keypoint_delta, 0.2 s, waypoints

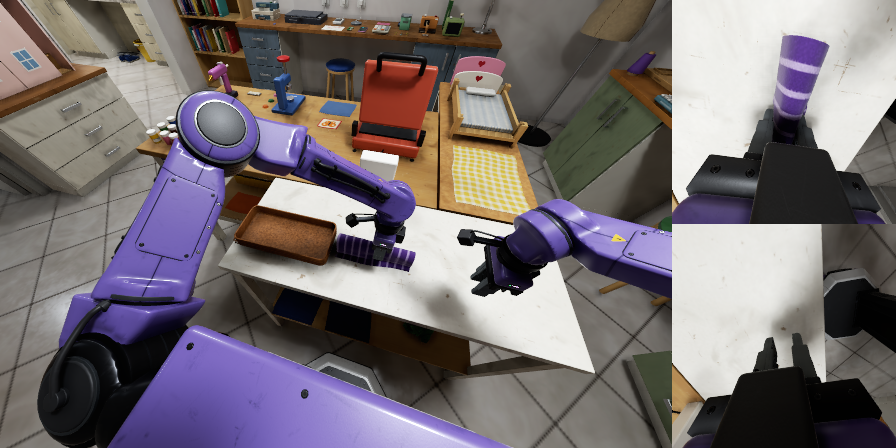R 322 482 193, 0 100 0, -28 0 -96, 24. L 124 557 323, 0 100 0, -28 0 -96, 29. Base. Camera 596, 0 80 60, 100 0 0

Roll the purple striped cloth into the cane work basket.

R500500500 L497448500500500505497500496 B500500500
